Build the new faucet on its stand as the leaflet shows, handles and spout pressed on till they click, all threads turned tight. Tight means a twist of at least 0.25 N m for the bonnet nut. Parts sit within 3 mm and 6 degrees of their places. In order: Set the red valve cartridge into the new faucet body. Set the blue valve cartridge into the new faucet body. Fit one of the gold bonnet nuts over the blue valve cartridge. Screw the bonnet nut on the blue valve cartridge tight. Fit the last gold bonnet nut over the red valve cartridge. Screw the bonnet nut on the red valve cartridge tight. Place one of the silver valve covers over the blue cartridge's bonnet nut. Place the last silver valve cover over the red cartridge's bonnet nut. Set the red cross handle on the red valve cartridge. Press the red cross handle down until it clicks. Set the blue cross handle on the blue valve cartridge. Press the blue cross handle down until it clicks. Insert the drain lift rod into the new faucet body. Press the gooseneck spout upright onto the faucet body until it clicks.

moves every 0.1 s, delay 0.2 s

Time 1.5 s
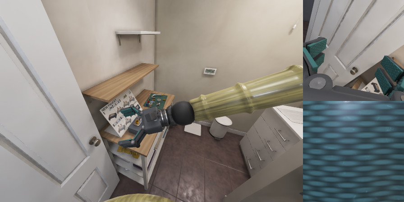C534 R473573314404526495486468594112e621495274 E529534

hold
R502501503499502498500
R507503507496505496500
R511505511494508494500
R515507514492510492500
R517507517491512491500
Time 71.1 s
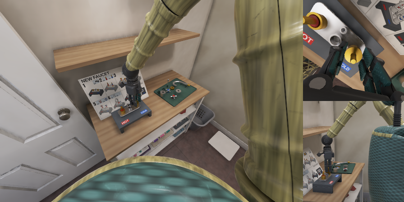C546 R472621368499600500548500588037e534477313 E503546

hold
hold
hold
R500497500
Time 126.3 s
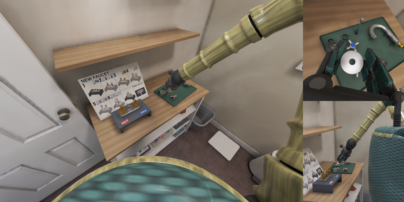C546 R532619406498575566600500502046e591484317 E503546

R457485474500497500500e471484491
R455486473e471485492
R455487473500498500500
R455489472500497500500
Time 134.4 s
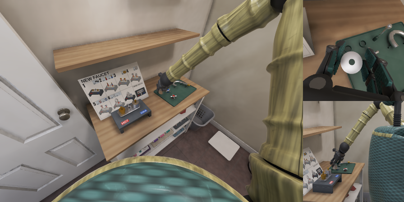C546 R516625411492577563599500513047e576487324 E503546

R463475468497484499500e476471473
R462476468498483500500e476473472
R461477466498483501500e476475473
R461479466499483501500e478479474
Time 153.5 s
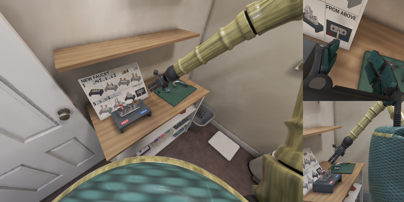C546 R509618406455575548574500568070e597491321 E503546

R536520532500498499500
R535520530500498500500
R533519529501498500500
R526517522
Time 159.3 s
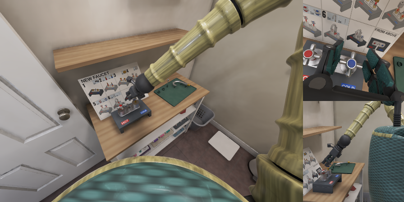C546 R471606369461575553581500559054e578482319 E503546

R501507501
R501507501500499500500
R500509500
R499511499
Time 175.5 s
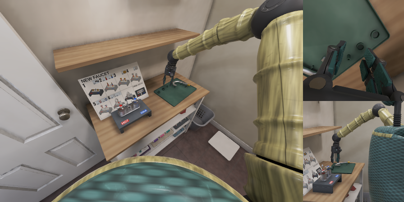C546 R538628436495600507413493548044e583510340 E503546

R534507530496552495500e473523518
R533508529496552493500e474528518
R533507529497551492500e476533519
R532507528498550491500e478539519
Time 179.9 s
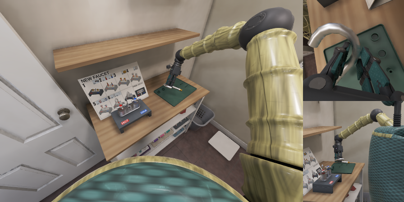C546 R534623418463583460485538591026e592519342 E503546

R471487464498492519500
R471485464499492519500
R472485464499492519500
R471485465499493519500
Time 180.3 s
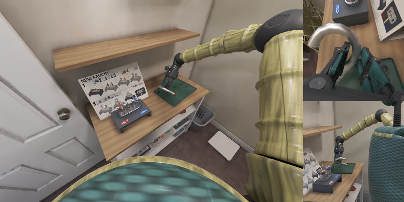C546 R521618403448571452464533587026e603520339 E503546

R471485465499493519500
R471483465500493519500e524518496
R471483464500494520500
R472482464500496520500
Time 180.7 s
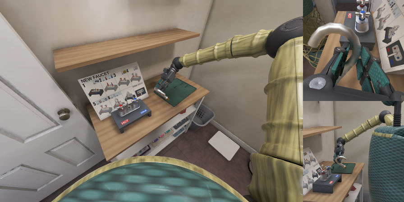C546 R509612388437555446448521583026e613525336 E503546

R472482465501496520500
R471481465502497520500
R471482465502498520500
R472482464502498520500e517529500
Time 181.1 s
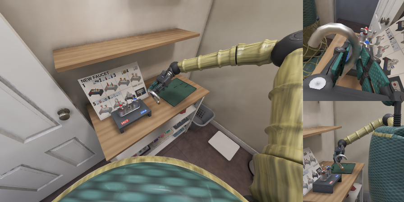C546 R497604372428537442438503579026e621533335 E503546

R471481465502498520500
R469482469502499520500
R466484475502500520500
R461490491502501518500
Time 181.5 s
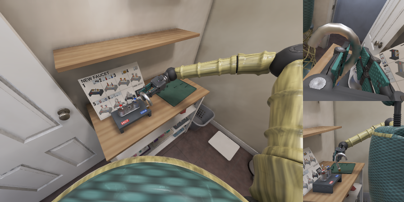C546 R485597357422518441438482576026e625544336 E503546

R459496507501501514500
R466502517500501508500
R478504517
R490502511500501501500e492510506
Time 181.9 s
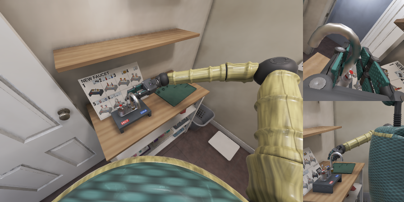C546 R471593354419503441443467576026e620554342 E503546

Re498506502
hold
hold
R501501501500501500500
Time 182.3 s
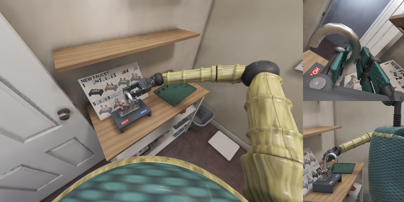C546 R465594359419501441445465576026e615558345 E503546

R502503502500501501500
R502504502500501501500
R501504502500501501500
R501504501
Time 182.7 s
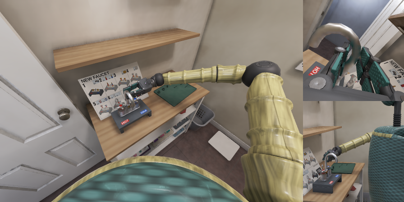C546 R466595360418500442446465576026e616559345 E503546

R501505501
R500506500
R500506500
R500504499
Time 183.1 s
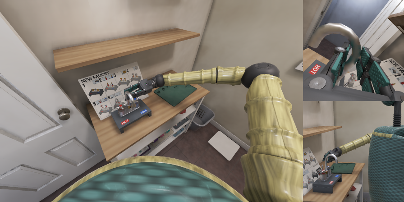C546 R466597361418500443447464577026e616561345 E503546

hold
hold
R499499500500500500500
R499500500
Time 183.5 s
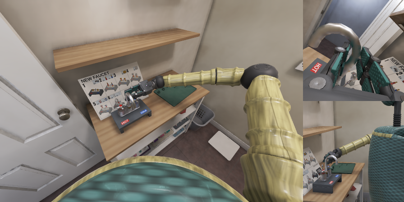C546 R466599360418500443447464577026e616561345 E503546

R499505500
R500510499
R500510499500500499500
R500508500
R499508500501500498500
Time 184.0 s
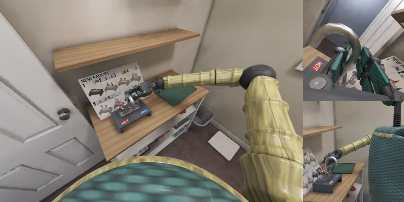C546 R466602360418500443447464577026e616563345 E503546

R499509500501500497500
R500511500
R500512500500500497500
hold
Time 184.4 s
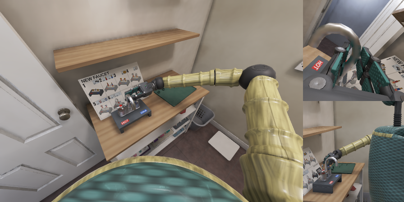C546 R466602361418501443447464576026e616563346 E503546

hold
hold
R500505499502500500500
R499500500501500501500
R499499500501500502500
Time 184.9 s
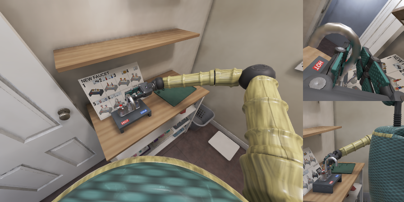C546 R466602361418500443447466577026e615562346 E503546

R499498500
hold
hold
R499498500501500502511
hold
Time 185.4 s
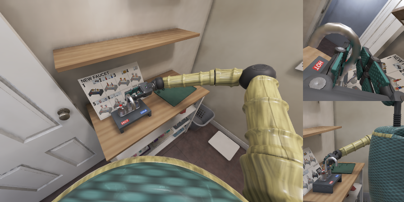C546 R466602361418500443446466577026e615562346 E503546

R499499499501500502500
R500500499
R505500503
R513500508
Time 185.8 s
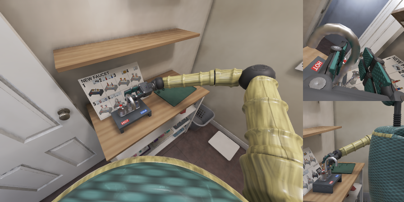C546 R466602360418500443447464577037e616563346 E503546

R521498510
R526493508e517497490
R531487503e524494485
R536480497e529488480
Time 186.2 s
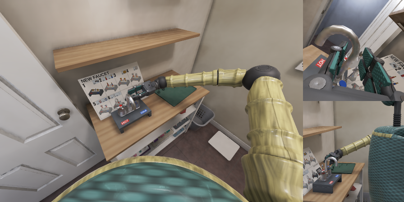C546 R473601364418499443447464577037e619562344 E503546

R539476494e532484476
R538476493e530486476
R531481494
R523486495
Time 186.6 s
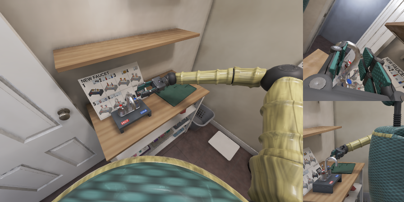C546 R490591362417499444448464577037e634556333 E503546

R513491497
R505496499
hold
R499500500
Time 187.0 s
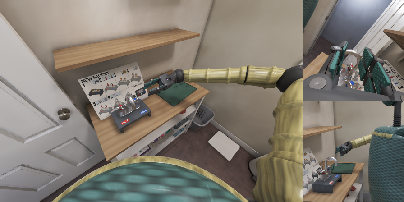C546 R497587361418499443447464577037e639554328 E503546

hold
hold
hold
hold
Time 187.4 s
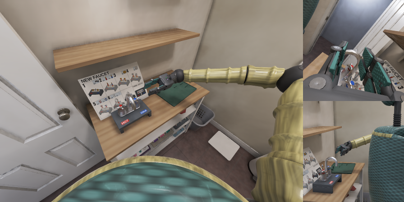C546 R497587361418499443447464577037e639554329 E503546

hold
hold
hold
hold
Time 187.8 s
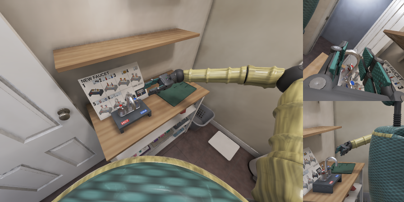C546 R497587361418499443447464577037e639554329 E503546

done
